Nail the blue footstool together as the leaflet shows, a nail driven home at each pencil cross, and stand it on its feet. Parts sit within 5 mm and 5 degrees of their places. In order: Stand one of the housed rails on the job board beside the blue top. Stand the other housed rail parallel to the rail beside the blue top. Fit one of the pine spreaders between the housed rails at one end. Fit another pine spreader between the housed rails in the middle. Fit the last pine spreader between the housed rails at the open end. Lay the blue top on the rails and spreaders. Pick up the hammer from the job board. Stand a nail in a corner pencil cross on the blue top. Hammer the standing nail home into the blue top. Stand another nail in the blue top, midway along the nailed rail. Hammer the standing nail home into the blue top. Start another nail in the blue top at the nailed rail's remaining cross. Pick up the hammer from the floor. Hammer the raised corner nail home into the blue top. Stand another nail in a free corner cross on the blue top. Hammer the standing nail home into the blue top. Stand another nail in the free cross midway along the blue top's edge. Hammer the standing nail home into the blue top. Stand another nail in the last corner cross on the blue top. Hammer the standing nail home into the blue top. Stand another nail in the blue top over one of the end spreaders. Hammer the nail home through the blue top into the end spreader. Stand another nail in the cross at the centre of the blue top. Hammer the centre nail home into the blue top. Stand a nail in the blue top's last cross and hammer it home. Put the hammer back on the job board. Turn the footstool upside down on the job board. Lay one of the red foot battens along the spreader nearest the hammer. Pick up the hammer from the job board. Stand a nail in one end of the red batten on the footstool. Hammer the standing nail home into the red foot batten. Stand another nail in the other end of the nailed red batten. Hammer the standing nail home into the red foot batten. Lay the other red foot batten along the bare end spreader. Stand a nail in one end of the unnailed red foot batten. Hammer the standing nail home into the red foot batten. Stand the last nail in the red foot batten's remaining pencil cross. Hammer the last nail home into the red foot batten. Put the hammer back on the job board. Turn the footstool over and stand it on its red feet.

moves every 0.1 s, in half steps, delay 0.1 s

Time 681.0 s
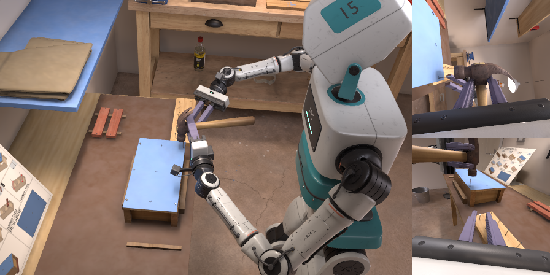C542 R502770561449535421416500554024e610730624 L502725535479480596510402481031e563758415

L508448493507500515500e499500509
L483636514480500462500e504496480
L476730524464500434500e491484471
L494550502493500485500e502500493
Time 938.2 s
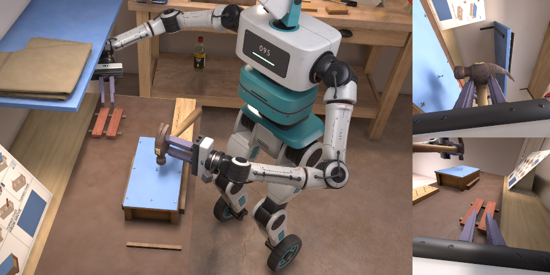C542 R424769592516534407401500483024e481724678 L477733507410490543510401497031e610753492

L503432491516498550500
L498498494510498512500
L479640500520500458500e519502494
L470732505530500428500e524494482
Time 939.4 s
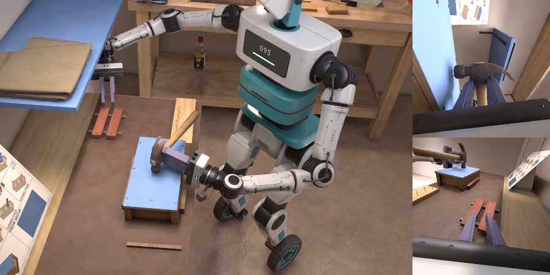C542 R424769592516534407401500483024e481724678 L475746506409485539508402481031e608759501

L522330497479500553500e478506511
L509436501493500517500e491496499
L484632503517500461500e518500496
L469730501530500430500e520496490
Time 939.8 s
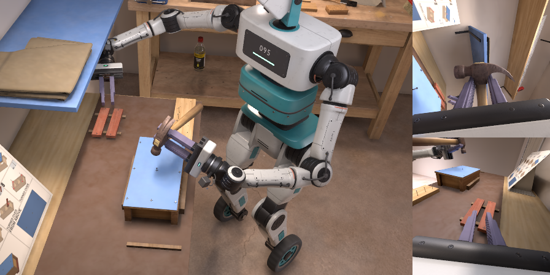C542 R424769592516534407401500483024e481724678 L476737506411478540517403485031e607760501

L496550499507500487500e506502500
L523358499477498545500e488504508
L522330495481500552500e480504510
L511436501493500517500
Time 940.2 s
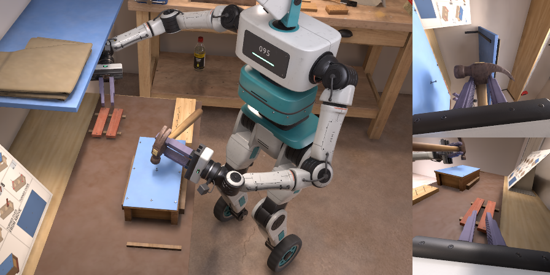C542 R423770592516534407401500483024e481724678 L477726505414470541528405490031e605760502

L484632503517500461500
L469728501530500430500e519494488
L496548499507500487500e507498496
L523358499477498545500e489502506
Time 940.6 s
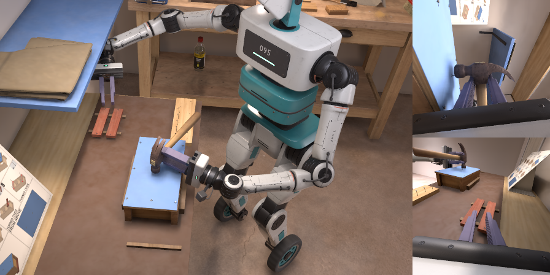C542 R424769592516534407401500483024e481724678 L475746506409485539508402481031e608759501

L522330495479500553500
L509434501493500517500
L484632503517500461500
L469730501530500430500e520496490
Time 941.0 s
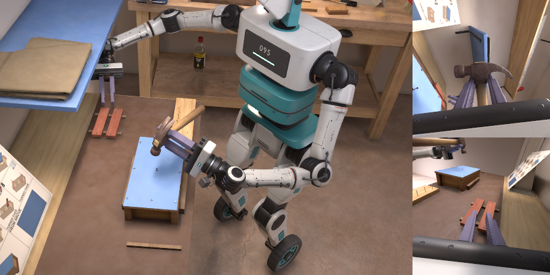C542 R424769592516534407401500483024e481724678 L476737506411479540517403485031e607760502

L496548499507500487500e508500498
L525358498477498547500e490502507
L522330495479500553500e480504510
L509436501492500515500e491496497
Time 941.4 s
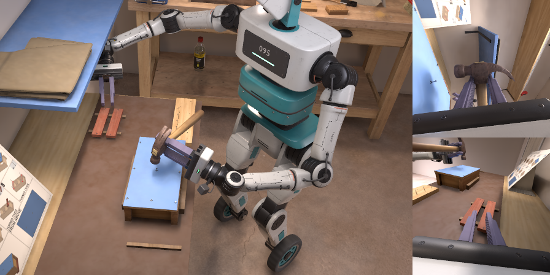C542 R423770592516534407401500483024e481724678 L477726505414470541528405490030e605760502

L484632503517500461500e518502496
L471730501531500431500e518496490
L496548499507500487500e506502500
L523358499477498545500e488504508
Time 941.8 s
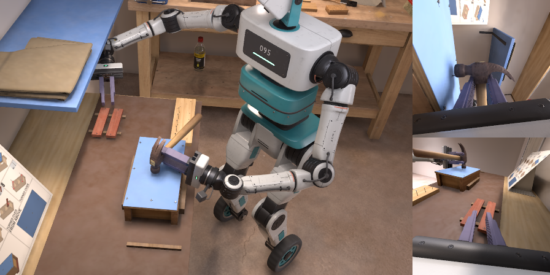C542 R424769592516534407401500483024e481724678 L475746506409485539508402481031e608759501

L522330495479500553500
L511436501493500517500
L484632501519500460500
L469730501530500430500e519494488
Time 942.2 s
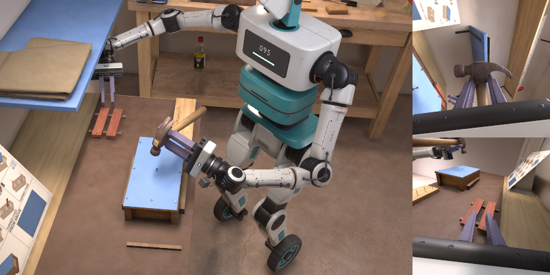C542 R424769592516534407401500483024e481724678 L476737506411479540516403484030e607760502

L496548499507500487500e507498496
L523358499477498545500e489502506
L522330495479498553500
L509436501493500517500
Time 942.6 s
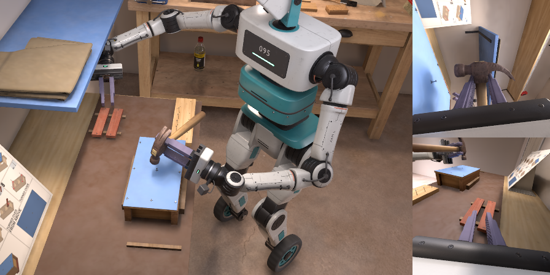C542 R423770592516534407401500483024e481724678 L477726505414470541528405490030e605760502

L484634503517500461500
L469730501530500430500e519494488
L496548499507500487500e507498496
L525366498475498539500e495498497
